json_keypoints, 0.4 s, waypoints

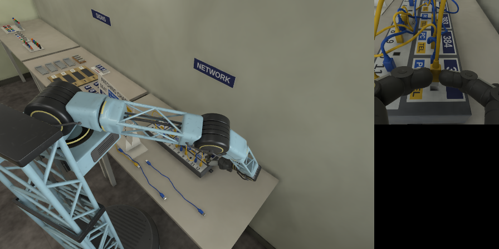R 535 -418 83, 33 86 -38, 93 -37 -3, 7, tips 0 -17 158, 30 94 176, 0 13 160, -30 94 176. Base. Camera -250 -558 1050, 68 26 -69, 41 -91 6
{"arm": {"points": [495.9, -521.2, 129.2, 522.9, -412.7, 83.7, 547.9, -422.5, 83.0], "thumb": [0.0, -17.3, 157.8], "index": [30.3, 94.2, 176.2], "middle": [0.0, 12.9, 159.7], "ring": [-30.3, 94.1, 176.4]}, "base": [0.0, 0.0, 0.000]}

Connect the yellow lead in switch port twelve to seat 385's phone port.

{"arm": {"points": [494.9, -533.3, 109.3, 524.4, -420.8, 78.1, 543.1, -427.7, 77.5], "thumb": [0.0, -1.6, 147.7], "index": [30.3, 94.3, 176.0], "middle": [0.0, -10.2, 145.1], "ring": [-30.3, 94.3, 176.2]}}
